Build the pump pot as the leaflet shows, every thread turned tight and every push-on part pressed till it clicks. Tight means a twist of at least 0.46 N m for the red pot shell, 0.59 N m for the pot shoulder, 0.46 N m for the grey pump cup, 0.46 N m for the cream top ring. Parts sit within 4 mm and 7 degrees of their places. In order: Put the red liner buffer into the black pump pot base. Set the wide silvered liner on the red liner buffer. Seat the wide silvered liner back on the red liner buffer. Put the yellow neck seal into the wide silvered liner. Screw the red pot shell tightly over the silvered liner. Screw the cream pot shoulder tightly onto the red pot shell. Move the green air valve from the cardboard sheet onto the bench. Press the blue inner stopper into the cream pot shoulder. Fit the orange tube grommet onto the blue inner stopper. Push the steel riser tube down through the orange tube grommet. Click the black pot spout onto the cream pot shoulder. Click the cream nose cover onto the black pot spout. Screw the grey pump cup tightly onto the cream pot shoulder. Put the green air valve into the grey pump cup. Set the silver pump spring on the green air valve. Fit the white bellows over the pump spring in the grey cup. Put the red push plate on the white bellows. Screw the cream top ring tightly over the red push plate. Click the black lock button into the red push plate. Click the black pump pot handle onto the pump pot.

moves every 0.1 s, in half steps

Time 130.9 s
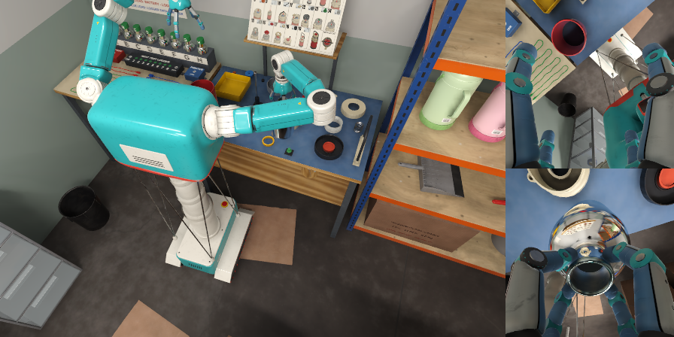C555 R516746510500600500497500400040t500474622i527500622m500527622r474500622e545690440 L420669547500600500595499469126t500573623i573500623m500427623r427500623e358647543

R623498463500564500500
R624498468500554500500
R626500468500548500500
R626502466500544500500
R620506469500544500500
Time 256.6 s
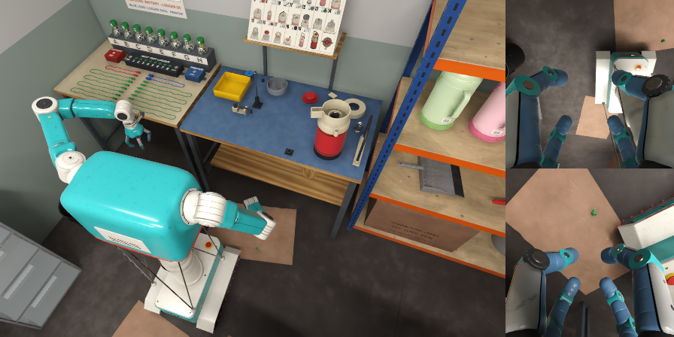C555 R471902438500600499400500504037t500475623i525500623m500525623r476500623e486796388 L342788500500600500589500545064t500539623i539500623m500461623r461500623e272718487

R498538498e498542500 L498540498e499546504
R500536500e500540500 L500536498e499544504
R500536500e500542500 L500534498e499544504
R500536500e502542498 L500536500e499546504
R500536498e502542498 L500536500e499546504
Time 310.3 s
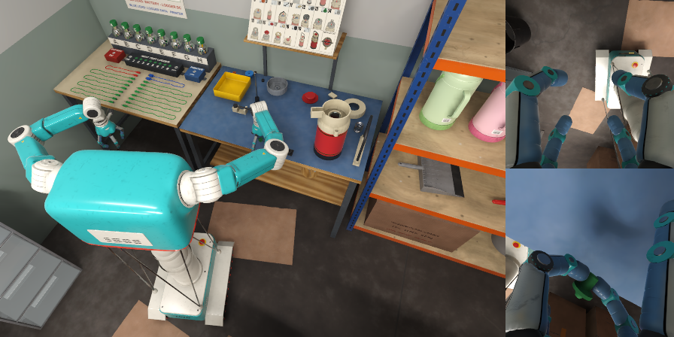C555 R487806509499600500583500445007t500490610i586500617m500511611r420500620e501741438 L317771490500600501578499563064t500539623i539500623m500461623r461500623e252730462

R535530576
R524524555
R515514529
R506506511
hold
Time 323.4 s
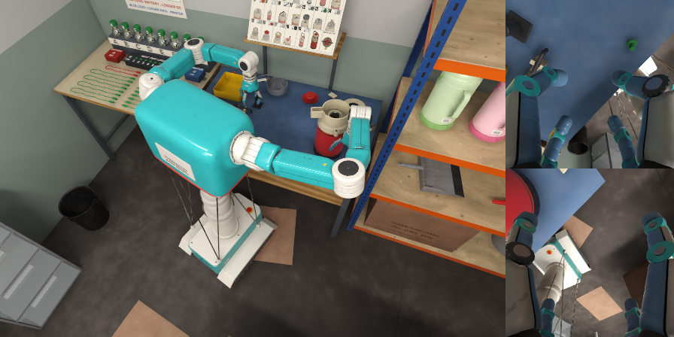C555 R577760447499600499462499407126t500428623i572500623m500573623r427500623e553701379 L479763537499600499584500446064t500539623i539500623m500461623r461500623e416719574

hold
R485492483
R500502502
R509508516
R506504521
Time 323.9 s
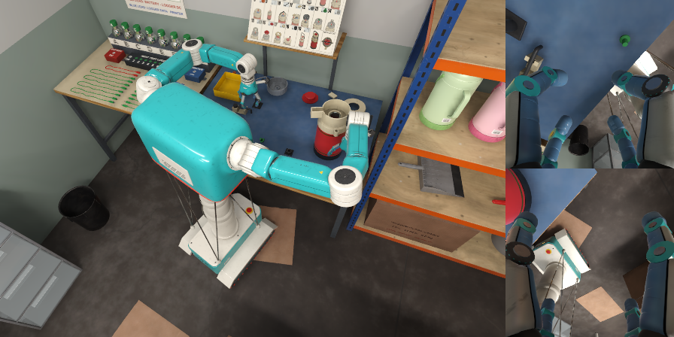C555 R574759442500600501462501408126t500428623i572500623m500573623r427500623e551699378 L477761533500600501583500445064t500539623i539500623m500461623r461500623e417719574

hold
hold
hold
hold
L496502499 B500500498
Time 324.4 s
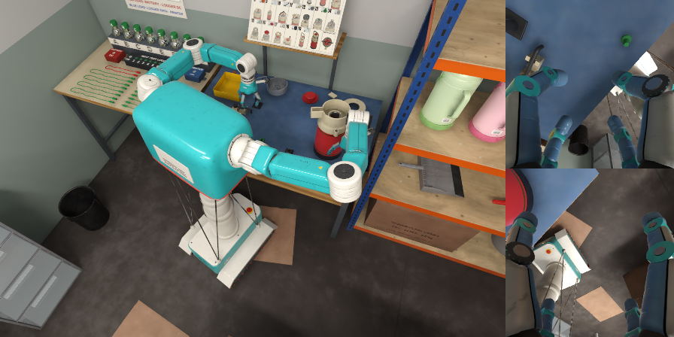C555 R574759442500600500462500408126t500428623i572500623m500573623r427500623e550696377 L477761533500600501583500445064t500539623i539500623m500461623r461500623e417719574

R501502508 B500500491
L504506511 B500500480
B500500465
R497500495 L497498493 B499499456
B499497451
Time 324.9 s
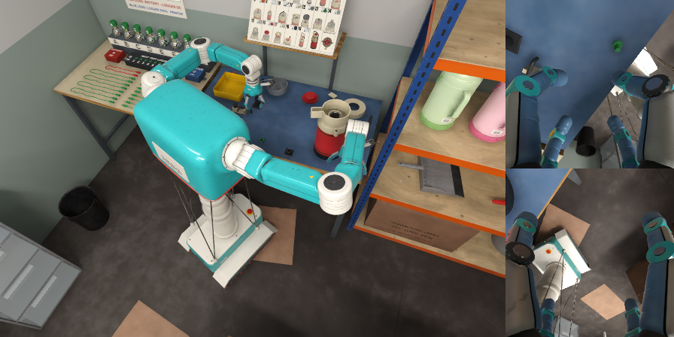C555 R570759428500600500453501412126t500428623i572500623m500573623r427500623e542696367 L483761528500600501578500437064t500539623i539500623m500461623r461500623e426719575

R503502505 B499495443
L506506509 B501493432
L507506505 B503491427
B504487427
R503502505 B506484432
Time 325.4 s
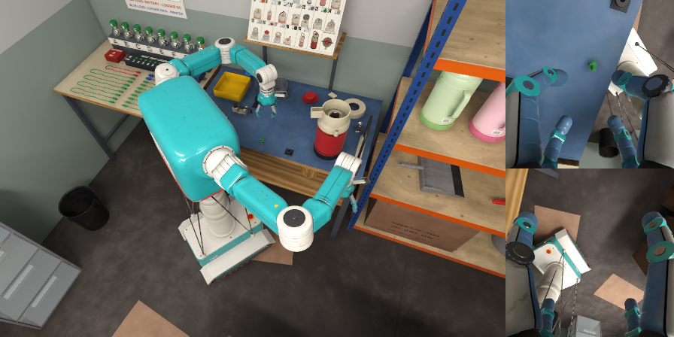C555 R555759392500600500431500428126t500428623i572500623m500573623r427500623e512697342 L499762513500600500558500418064t500539623i539500623m500461623r461500623e454719572

L496500499 B507481433
B506478434
B504474441
B503471442
B503468440
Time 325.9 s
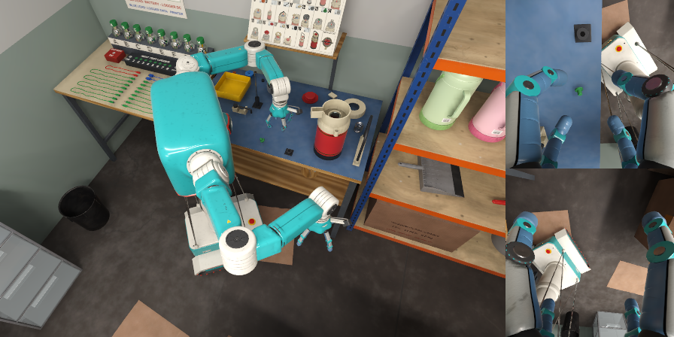C555 R531759361500600500413500451126t500428623i572500623m500573623r427500623e474693325 L511762493500600500532500405064t500539623i539500623m500461623r461500623e485719563

B504465451
B504462461
R502502502 B503460471
B502458481
B501456491
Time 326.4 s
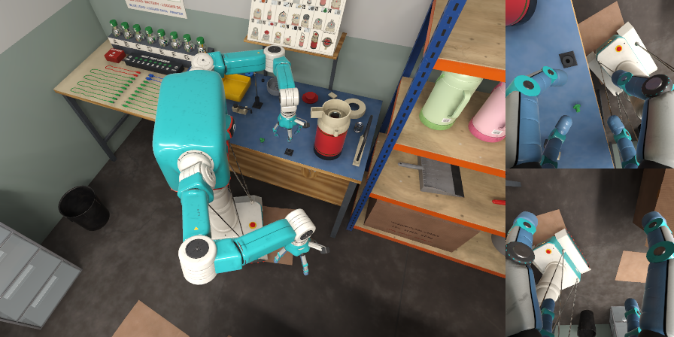C555 R515759346500600500406500467126t500428623i572500623m500573623r427500623e448694321 L518762479500600500515500401064t500539623i539500623m500461623r461500623e506719551

R502500502 B500455499
B498454503
hold
R502502502
hold
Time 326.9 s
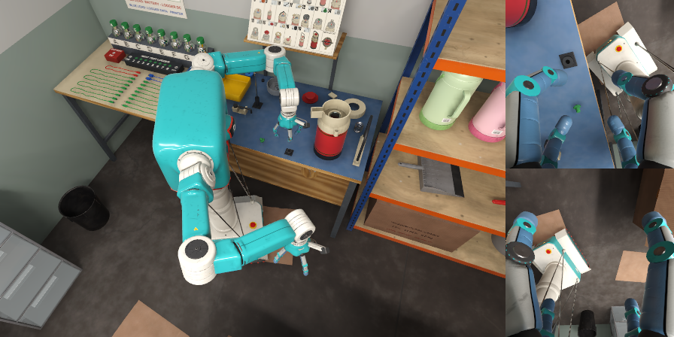C555 R515759346500600500406500466126t500428623i572500623m500573623r427500623e448694320 L518762479500600500515500401064t500539623i539500623m500461623r461500623e507719551

hold
L499502504 B500500500
L484492509
L464480518
R496502499 L445466523500500500500e495452526
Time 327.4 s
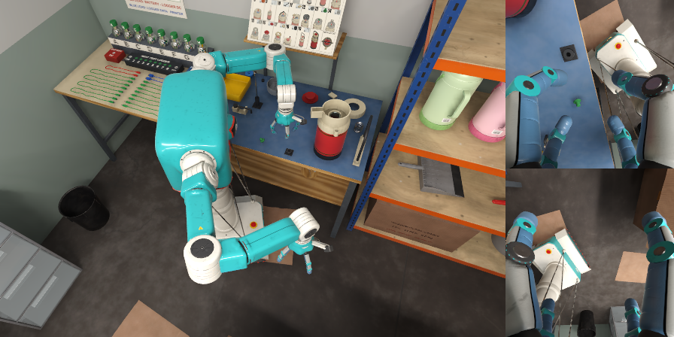C555 R518759347500600500406500466126t500428623i572500623m500573623r427500623e451694321 L513759482500600500516500401064t500539623i539500623m500461623r461500623e507718554

R489500496500502500500 L422452524e493442525
L415448531
L418452538
L424456537
L431456532
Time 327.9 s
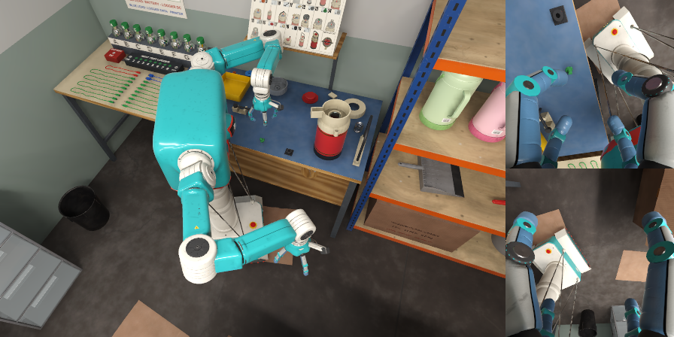C555 R515759346500600500406500467126t500428623i572500623m500573623r427500623e449693321 L491745490501600500515499401064t500539623i539500623m500461623r461500623e504706561

L445466524502500502500
R502500502 L460478517
R506502503 L482490511
hold
hold
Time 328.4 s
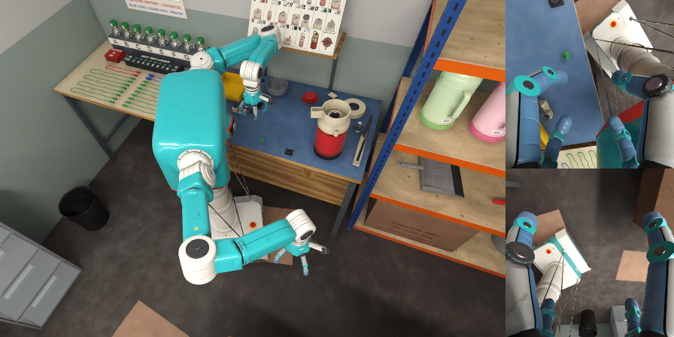C555 R515759346500600500406500467126t500428623i572500623m500573623r427500623e449693320 L483740493500600500515500401064t500539623i539500623m500461623r461500623e503701562

hold
hold
R502502502500498500500
L502506502
hold
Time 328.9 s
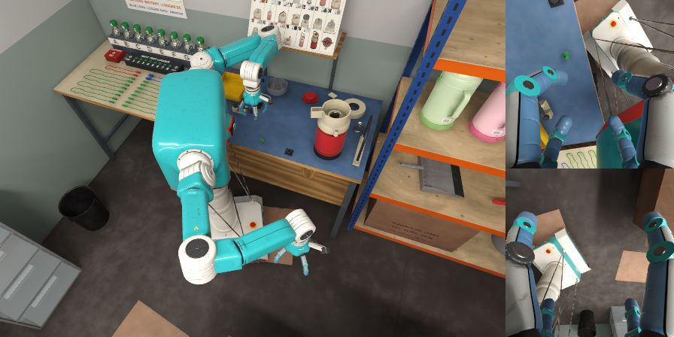C555 R515759346500600500406500466126t500428623i572500623m500573623r427500623e449693320 L483740493500600500515500401064t500539623i539500623m500461623r461500623e503702562

hold
L502504502
hold
hold
R502500502 L502500502
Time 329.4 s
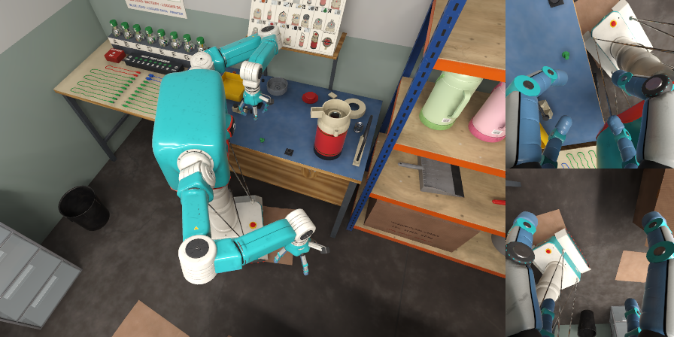C555 R515759346500600500406500466126t500428623i572500623m500573623r427500623e449693320 L483741493500600500515500401064t500539623i539500623m500461623r461500623e503702562

R502488502e498486500 L502490502e500486500
R502472502e498472500 L502474502e498472500
R502460500e498464500 L502460502e498462500
R502452500e496460499 L502452502e498456500
R502454502e498460500 L502454500e498454500
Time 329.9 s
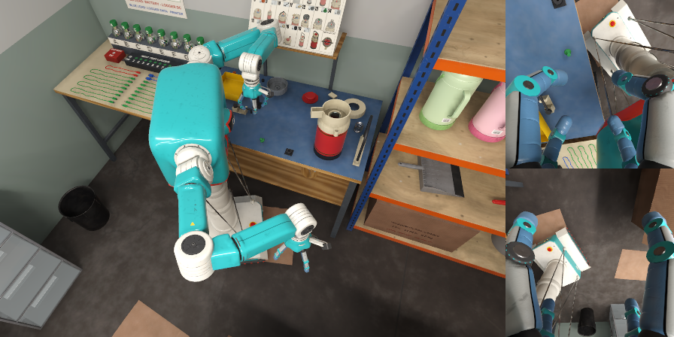C555 R515749346500600500406500466126t500428623i572500623m500573623r427500623e448686320 L483730493500600500515500401064t500539623i539500623m500461623r461500623e503694562

R504460503e498462500 L502462500e498458500
R504468503e500468500 L502468502e498464500
R504472503e498472498 L504474503e498468502
R502468502e498468498 L504470503e498464502
R502464500e498462500 L502464502e498460500
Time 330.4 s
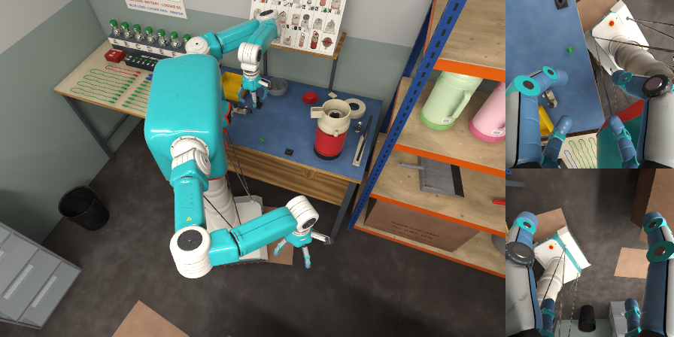C555 R515739346500600500406500466126t500428623i572500623m500573623r427500623e448678320 L483720493500600500515500401064t500539623i539500623m500461623r461500623e502685562

R502468500e498464500 L502468502e500464500
R502466502e498466500 L502468502e500464500
R504468503e500466500 L504470503e500466500
R504480503e500472498 L504480503e500474500
R502496502
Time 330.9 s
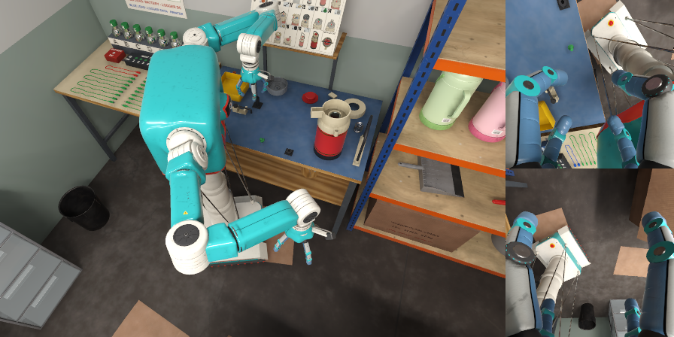C555 R515731346500600500406500466126t500428623i572500623m500573623r427500623e449669320 L483712493500600500515500401064t500539623i539500623m500461623r461500623e502676562

L502502500
hold
hold
hold
L505494529500488502500e481470537
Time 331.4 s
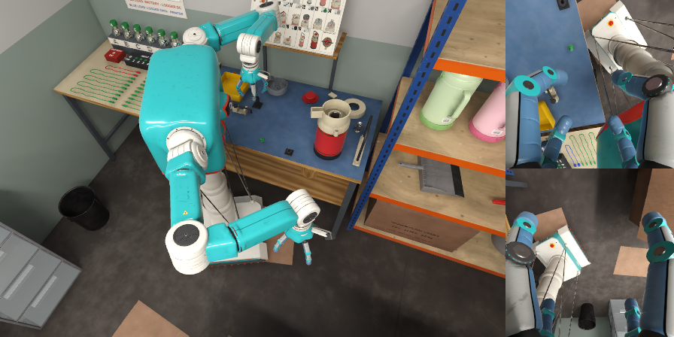C555 R515731346500600500406500466126t500428623i572500623m500573623r427500623e449669320 L483713494500600500516500401064t500539623i539500623m500461623r461500623e502676562

L510484557500476502500e463458570
L513476586501462506500e444470596
L514470604504450513500e428482605
L514468614507440520500e412480602
L511470616512434525500
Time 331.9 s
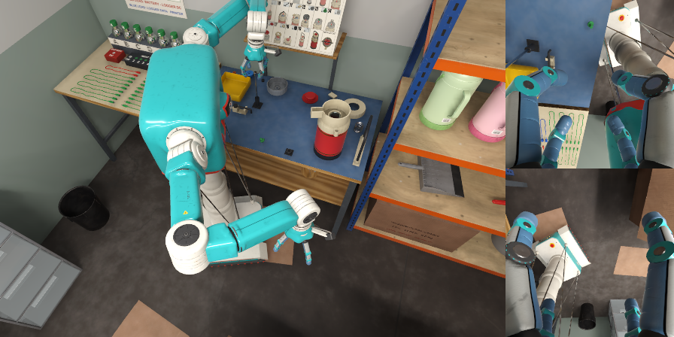C555 R515731346500600500406500466126t500428623i572500623m500573623r427500623e449669320 L486705520488599501557508418064t500539623i539500623m500461623r461500623e486669587

L505476619517430528500
L498482622523426531500
L488490622529424532500
L477500618533424530500
L461516613537428529500
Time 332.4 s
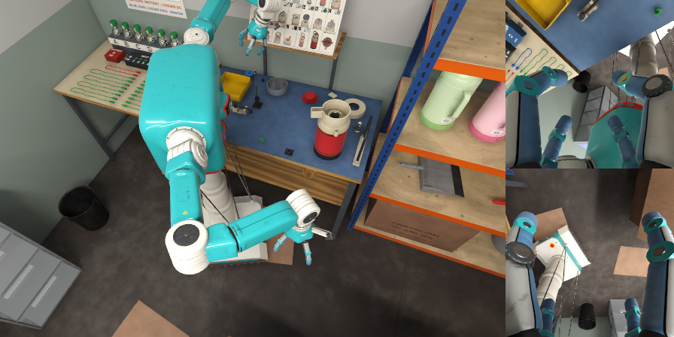C555 R515731346500600500406500466126t500428623i572500623m500573623r427500623e449669320 L481701552458591505588542479064t500539623i539500623m500461623r461500623e460665604

L450528607538434527500e408484528
L438538596539442521500e405482521
L431546589538448515500
L428554582534454512500
L427558578533456508500
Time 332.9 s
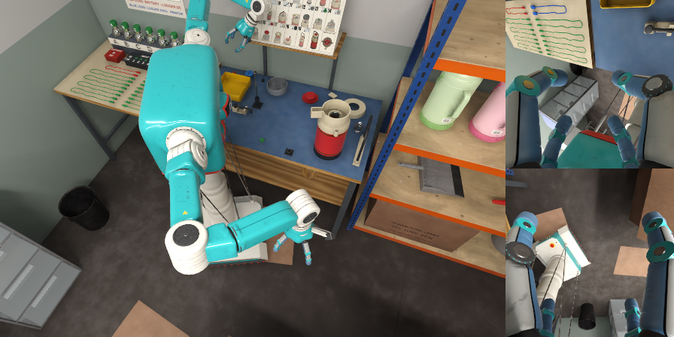C555 R515731346500600500406500466126t500428623i572500623m500573623r427500623e449669320 L462713577440580507575552540064t500539623i539500623m500461623r461500623e434662609

R504502503 L428564574534460504500
L430568573533460500500
L436572574531460496500
L444576575532458490500
L457580580533456484500
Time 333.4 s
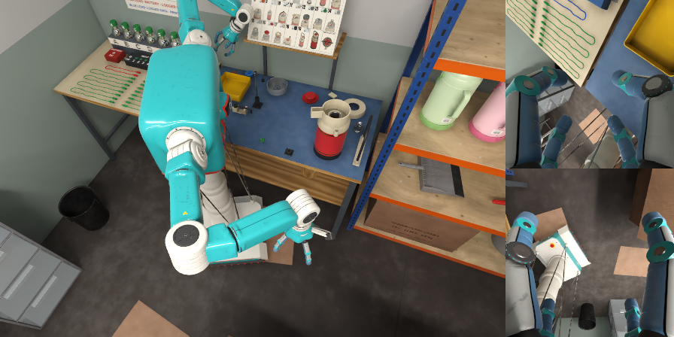C555 R515731346500600500406500466126t500428623i572500623m500573623r427500623e449669320 L444732597441580507552532580064t500539623i539500623m500461623r461500623e415655606

L472582584532452479500
L500582589531448473500
L526578592528446467500
L549570588525446462500
L566564583522446459500
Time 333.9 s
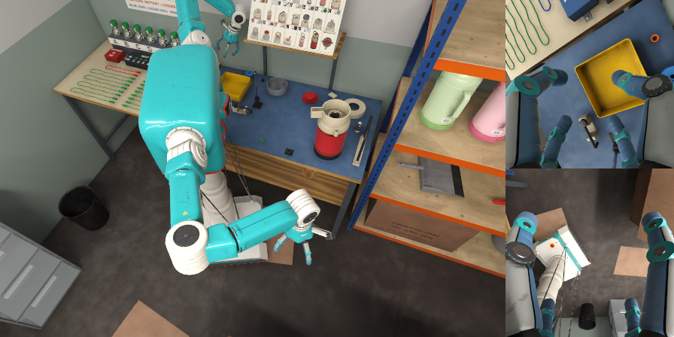C555 R515731346500600500406500466126t500428623i572500623m500573623r427500623e449669320 L449752621463593504509499600064t500539623i539500623m500461623r461500623e415655606

L579558577515448460500
L584554574509448461500
L585550566507450463500
L581546557504454466500
L564542540502460476500
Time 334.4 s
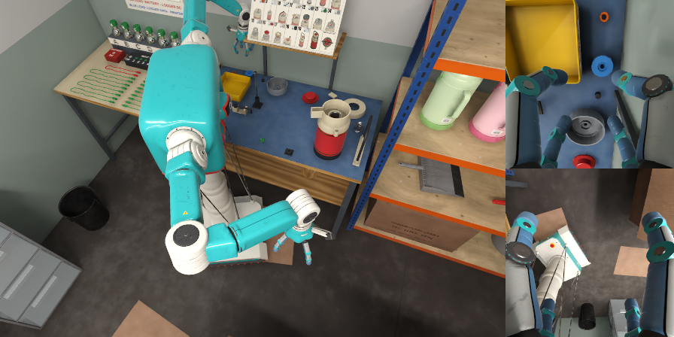C555 R515731346500600500406500466126t500428623i572500623m500573623r427500623e449669320 L472765638495600500462498592064t500539623i539500623m500461623r461500623e425665610

L540536526501470486500
L520522512499484492500
hold
hold
hold
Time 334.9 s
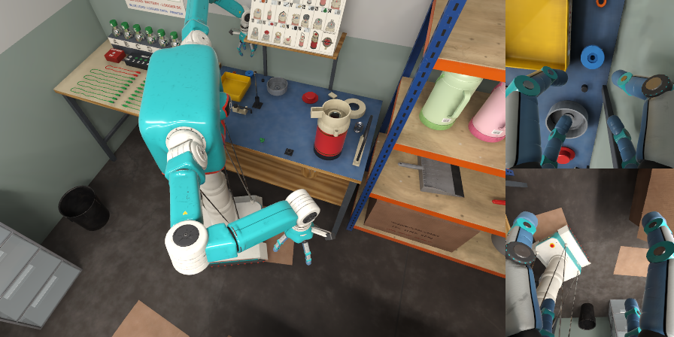C555 R515731346500600500406500466126t500428623i572500623m500573623r427500623e449669320 L475768640500600500452500588064t500539623i539500623m500461623r461500623e429669611

R504502503
R504510503e500508500 L504512503e498504500
R504522503e498520500 L504524503e498520500
R502536502e498532502 L502538500e496534499
R502548502e500540502 L500550502e496544499
